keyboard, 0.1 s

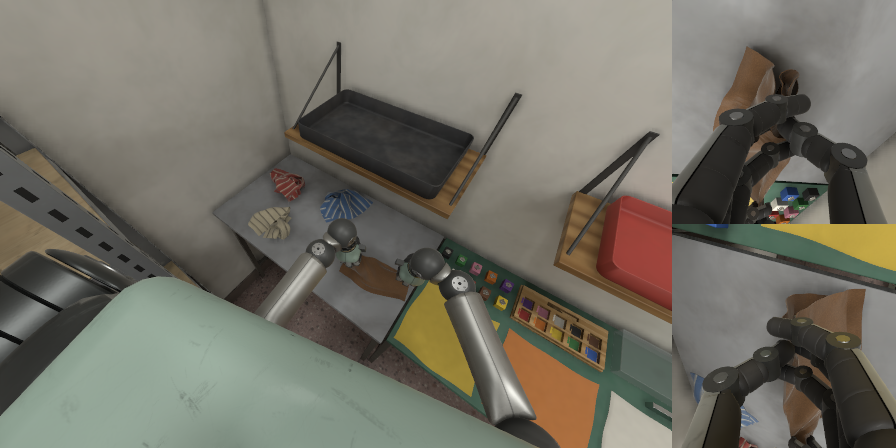R 234 750 339, 7 94 34, -36 34 -87, 0, tips 0 0 141, 23 -4 142, 0 14 148, -23 -4 142. L 57 750 397, 18 96 22, 19 -25 95, 0, tips 0 3 143, 23 12 141, 0 -13 149, -23 9 141. Base. Head 23 54. Camera 842, 0 81 58, 100 0 0

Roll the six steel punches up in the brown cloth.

R> a1 r1
